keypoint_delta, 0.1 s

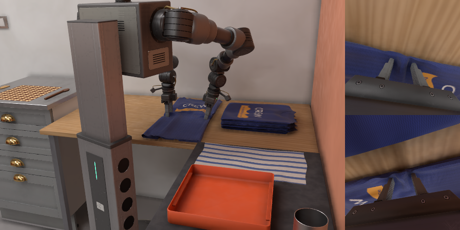R 164 610 1720, -23 97 8, -31 0 -95, 46. L -41 612 1788, 0 100 0, 31 0 95, 46. Base. Camera 628, -1 33 94, 100 4 0

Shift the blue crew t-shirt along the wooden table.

R501502501497501494500500502 L500502500499500496502500504 B500500500
